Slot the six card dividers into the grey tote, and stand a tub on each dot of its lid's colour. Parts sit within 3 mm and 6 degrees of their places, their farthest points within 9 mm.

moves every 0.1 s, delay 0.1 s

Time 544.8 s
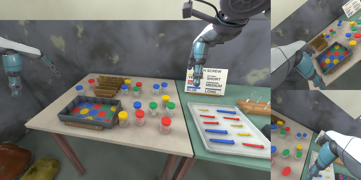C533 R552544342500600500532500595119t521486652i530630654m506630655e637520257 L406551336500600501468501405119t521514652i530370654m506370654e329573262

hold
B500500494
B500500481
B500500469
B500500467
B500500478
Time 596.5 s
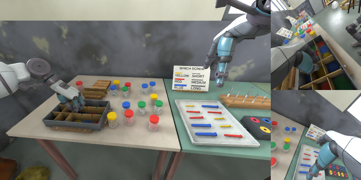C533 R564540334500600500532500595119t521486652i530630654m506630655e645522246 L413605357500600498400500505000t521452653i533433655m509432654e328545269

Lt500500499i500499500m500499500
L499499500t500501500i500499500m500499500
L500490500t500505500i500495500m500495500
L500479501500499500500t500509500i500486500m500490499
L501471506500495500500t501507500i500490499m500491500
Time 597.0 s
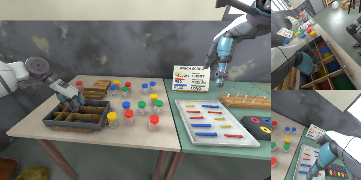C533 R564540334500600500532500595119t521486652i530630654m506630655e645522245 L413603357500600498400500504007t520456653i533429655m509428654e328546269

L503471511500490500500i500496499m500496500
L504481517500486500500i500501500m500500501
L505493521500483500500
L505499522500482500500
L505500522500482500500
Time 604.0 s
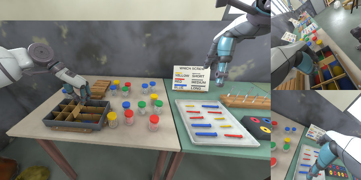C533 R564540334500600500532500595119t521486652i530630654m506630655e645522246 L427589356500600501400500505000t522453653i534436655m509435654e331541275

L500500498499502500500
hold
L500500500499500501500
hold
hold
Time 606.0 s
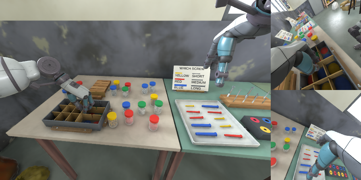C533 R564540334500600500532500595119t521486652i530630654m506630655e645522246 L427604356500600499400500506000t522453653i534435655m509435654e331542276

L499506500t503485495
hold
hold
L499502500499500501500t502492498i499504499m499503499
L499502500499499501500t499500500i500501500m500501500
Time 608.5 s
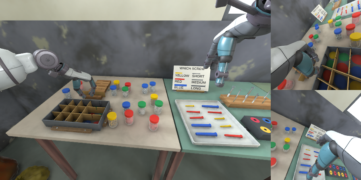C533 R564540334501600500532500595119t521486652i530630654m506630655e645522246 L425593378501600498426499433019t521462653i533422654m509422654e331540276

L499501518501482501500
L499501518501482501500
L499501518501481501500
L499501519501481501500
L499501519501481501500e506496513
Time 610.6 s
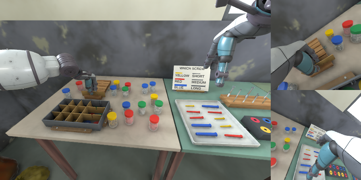C533 R564540334500600500532500595119t521486652i530630654m506630655e645522245 L424603399500600500491500400007t521456653i533428655m509430655e340534291

Lt500496500i500505500m500505500
Lt500498500i500505500m500501500
Lt500498499i500501500m499502499
Lt501492497i499502498m499505497
Lt501486495i499504497m499507496
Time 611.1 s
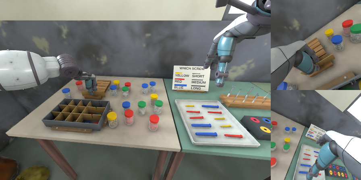C533 R564540334500600500532500595119t521486652i530630654m506630655e645522246 L423603399500600500491500400000t521454653i534433655m509433655e340534291

Lt502485495i499505497m499508496
hold
L500498500
L500488500
L501478499500501500500t501487496i499505499
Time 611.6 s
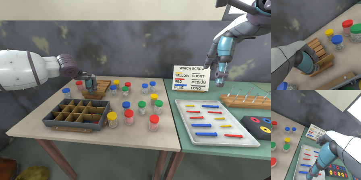C533 R564540334500600500532500595119t521486652i530630654m506630655e645522245 L423603399500600500491500400000t521452653i533433653m508434654e340534291

L503473495500505500500
L504474490500509500500
L505480486500514500500
L506488483500517500500
L507494482499519500500
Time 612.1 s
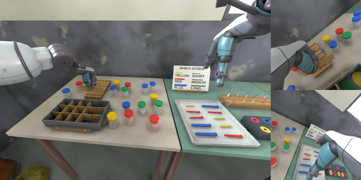C533 R564540334500600500532500595119t521486652i530630654m506630655e645522246 L425591394499600501475500403000t521452653i534432654m508434654e338533287

L507496481499519499500
L508497481499519499500
L507499481500519499500
L507500482500519499500
L507501481499519500500
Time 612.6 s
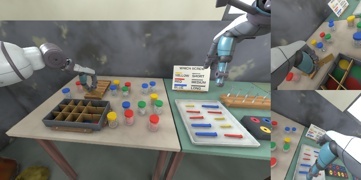C533 R564540334500600500532500595119t521486652i530630654m506630655e645522246 L429589384500600501443501418000t521452653i534432654m508434654e334536282

L507500481499519500500
L507500481499519499500
L507500481499519499500
L507500481499519500500
L508500482499519500500
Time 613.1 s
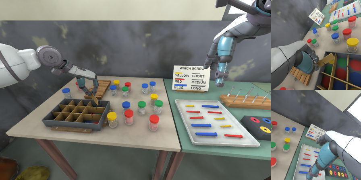C533 R564540334500600500532500595119t521486652i530630654m506630655e645522246 L433589374500600501418500442000t521452653i534432654m508434654e333538279

L508501482499519500500i498507498
L508501481499519500500
L507501481499519500500
L507500481499519499500e502501505
L507500481499519500500e502500505
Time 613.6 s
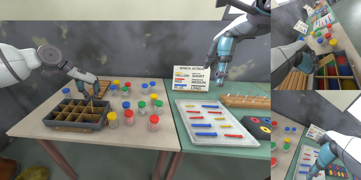C533 R564540334500600500532500595119t521486652i530630654m506630655e645522246 L437589364499600501404500474000t521452653i533433655m508434654e333537279

L507500481499519500500e503498507
L508500482499519500500e504496508
L506501485499516500500
L504501489499511500500
L502500495499506500500
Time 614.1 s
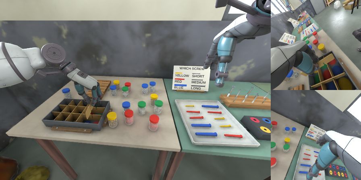C533 R564540334500600500532500595119t521486652i530630654m506630655e645522246 L440589355500600501400500506000t521452653i533433655m508434654e334537282

L501500498
hold
L500500500
hold
L501504500502502500500
L502507500504504500500
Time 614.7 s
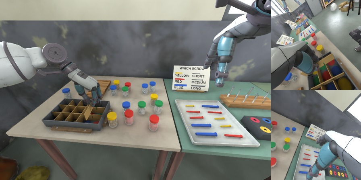C533 R564540334500600500532500595119t521486652i530630654m506630655e645522246 L441589354500600500400500509000t521452653i533433655m508434654e335536283

L502509500503504500500
L500509500
L499507498
L499506497t500487495i499506497m500506497
L500506498498500500500
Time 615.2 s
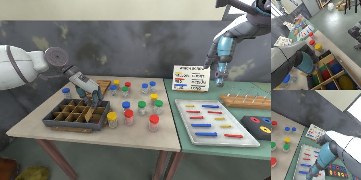C533 R564540334500600500532500595119t521486652i530630654m506630655e645522245 L441593354500600504401499514000t521452653i533433655m508434654e335537283

L500508500497500500500
L500511502497500500500
L499515503497500500500
L498518501
L498519500499500500500
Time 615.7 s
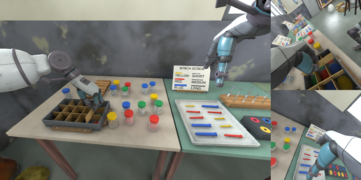C533 R564540334500600500532500595119t521486652i530630654m506630655e645522246 L441598354500600500401500514000t521452652i533433654m509434654e336537285

L499517500
L499515500
L499511500
hold
hold
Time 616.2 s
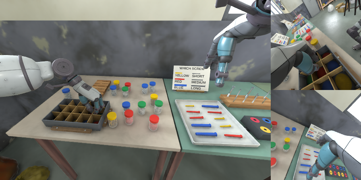C533 R564540334500600500532500595119t521486652i530630654m506630655e645522246 L441605354500600499401500514000t521452652i533433654m509434654e336538285

L499505500t501481493i498509496m499509496
L500506500t502478492i498511496m499511495
hold
Lt502478491
hold
L499506500
Lt501483494i499508497m499508496
L499504500t500494498i500503499m500503499
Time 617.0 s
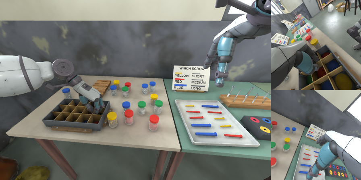C533 R564540334500600500532500595119t521486652i530630654m506630655e645522246 L441605355500600499401500514000t521451652i533433654m510435654e336538285

L499503500t500501500i500499500m500499500
L499502500
Li499499500m500499500
Lt500501500i500499500m500499500
L500500500t500503500i500497500m500497500
L500494500t500508500i500492500m500491500
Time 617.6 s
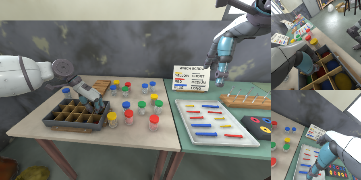C533 R564540334500600500532500595119t521486652i530630654m506630655e645522246 L441606354500600499401500514002t521454653i533431654m510432654e336538285

L500485501m499491500
L500472501t500504500
L500465500i501499500m500498500
L501475500i501500500
L501491500
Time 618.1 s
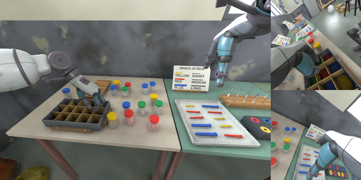C533 R564540334500600500532500595119t521486652i530630654m506630655e645522245 L441595354500600499401500514017t521461652i533424654m509423654e336536284

L500500500
hold
Lt501500501i500499501
Lt500505502i499492502m499504497
Lt500521504i498475504m498517483
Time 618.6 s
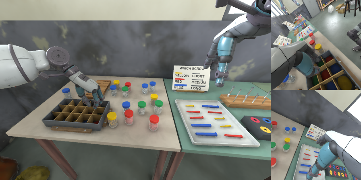C533 R564540334500600500532500595119t521486652i530630654m506630655e645522246 L441593354500600499401500514018t521461653i534423655m509423654e336536284

Lt500537502i493460501m498524460
Lt501541498i490460496m499514452
Lt501533495i492473494m501503462
Li494487496m501500480
Lt500508498m501501491
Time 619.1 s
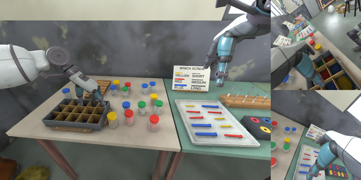C533 R564540334500600500532500595119t521486652i530630654m506630655e645522246 L441593354500600499401500514080t522509653i524373653m508445598e336536284

hold
hold
hold
Le499504501
hold
Le499507501
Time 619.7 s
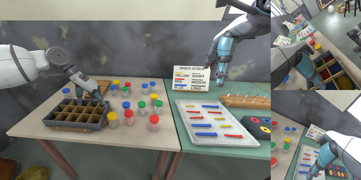C533 R564540334500600500532500595119t521486652i530630654m506630655e645522246 L441593354500600499401500514085t522514652i521370653m508446593e336536285

hold
hold
Re501499500 Le500507500
hold
Re501500500 L499501500e500507500
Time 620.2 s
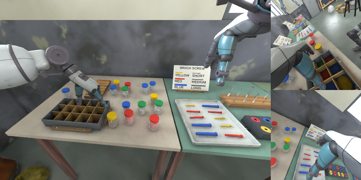C533 R563539334500600500532500595119t521486652i530630654m506630655e644521245 L441592354500600499401500514085t522514652i521370653m508446593e336538284

Re501500500 Le500506500
hold
Re501500500 Le500505500
hold
Re501500500 Le500506500
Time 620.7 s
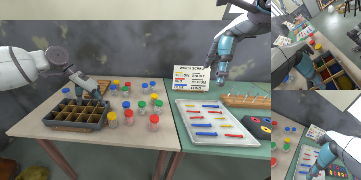C533 R563540334500600500532500595119t521486652i530630654m506630655e645522246 L441592354500600499401500514085t522514652i521370653m508446593e336542285

hold
Le501506500
hold
hold
hold
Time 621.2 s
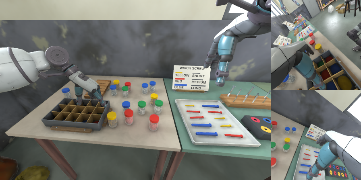C533 R563539334500600500532500595119t521486652i530630654m506630655e645522245 L441593354500600499401500514085t522514652i521370653m508446593e336544285

hold
L500490500t500498501i500502501
L503481500500499500500t500495502i500505502
L515480502500494500500t500491501i500509502
L528485503500489501500t500490501i500510501e507489513
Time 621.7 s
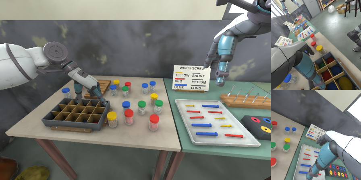C533 R563539334501600500532500595119t521486652i530630654m506630655e645522245 L442587354500600499401500512079t522510653i521375654m508446593e336543285

L539494505500486501500t500490500i500510500e510487517
L546499505501484500500t500490500i500509500e513490520
L548505505501482500500t500489500i500509500e517497523
L549505505501481499500t500489500i500510500
L549506505501482499500t500489500i500510500
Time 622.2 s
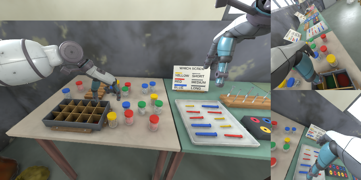C533 R564540334501600500532500595119t521486652i530630654m506630655e645522246 L464586357499600499401498483054t522493653i522391655m509446593e342540295

L549505505501482499500t500495500i500505500m500500499
L549505505501482500500t500502500i500500499m500499500
L549505505501482500500t500501500i500501500e530494531
L549505506502482500500i500502500m500500501e533497532
L547505506502482499500t500489499i501511500m500500498
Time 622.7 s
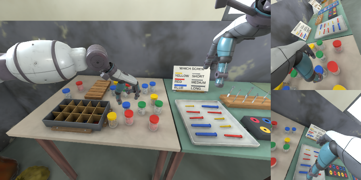C533 R564540334501600500532500595119t521486652i530630654m506630655e645522246 L489589360499600498412499452046t522488654i522398655m508445593e356536311

L539504504501485499500t500499500i500501500m500501500
L528503502501490500500t500499500i499500500
L515502501501495500500t499502500i499496500m500500501
hold
hold
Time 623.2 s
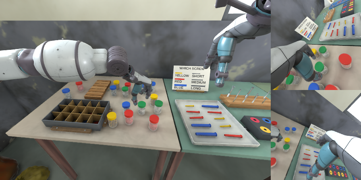C533 R564540334500600500532500595119t521486652i530630654m506630655e644522245 L505590362499600499423499436040t521484653i521401655m509446593e371534323

hold
L501513501t500498500i500502500
L502525503t500494500i500505500e501511502
L501523502e502511502
L500513501i500505500e501507501
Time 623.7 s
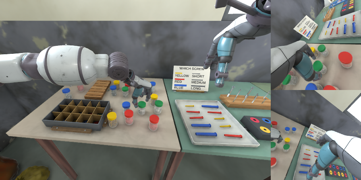C533 R564540334500600500532500595119t521486652i530630654m506630655e645522246 L505597363500600500423500436036t521480653i521403655m509446593e371536323

Lt501496500i501505500
Li501505500
Lt500497500i500505500
Lt500496500i500505500
Lt500496500i501505500
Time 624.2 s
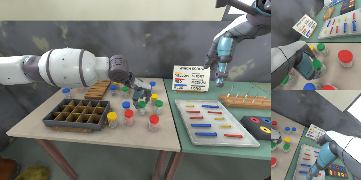C533 R564540334500600500532500595119t521486652i530630654m506630655e645522246 L505598363500600500423500436027t521476653i522410655m509446593e372537324

Lt500496500i501505500
Li500503499
L500499500t501490498i501510498m500500497
L500489500t501483496i502516496m500501496
L499475500t501481496i502518496m500500496
L493461499t501481496i503519496m500500496e493486494
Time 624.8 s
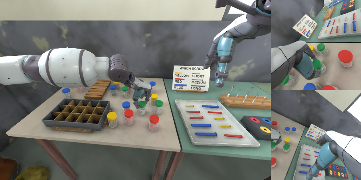C533 R564540334500600500532500595119t521486652i530630654m506630655e645522245 L505597363500600500423500436022t522473653i522413654m509446590e372537323

L485454498t501482496m500500496e488487490
L471461496m500500496
L458475493m500500496
L449487492
L446495491i502519495m500500496e459510462
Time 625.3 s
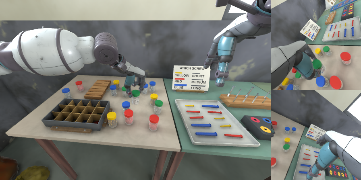C533 R564540334500600500532500595119t521486652i530630654m506630655e644522245 L493578361500600500423500436022t522472653i523414655m509446584e361531315

L445499491
L445500492
L445500492m500499498
L445500491
L445500491
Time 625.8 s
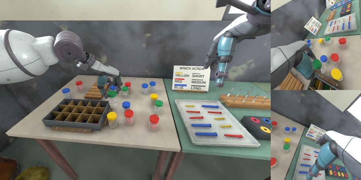C533 R564540334500600500532500595119t521486652i530630654m506630655e645522245 L465577356500600500423500436022t522472653i522414655m509445580e341536292

L445500491
L445499492
L445500492
L445500492e483513455
L445500491e486511455
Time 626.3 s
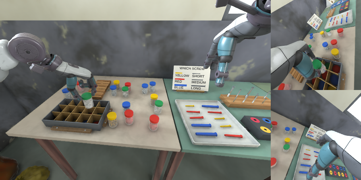C533 R564540334500600500532500595119t521486652i530630654m506630655e645522245 L435577351500600500423501436023t522472653i522414655m509445579e327544266

L445500491e488510457
L446499492e491510460
L446500492e493510462
L447499492
L456500493
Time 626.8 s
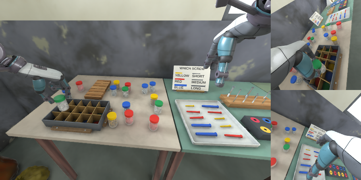C533 R564540334500600500532500595119t521486652i530630654m506630655e645522245 L406577347501600500423501436023t522472653i522414655m509445579e321550242

L468499495
L483500498
L495500500
hold
hold
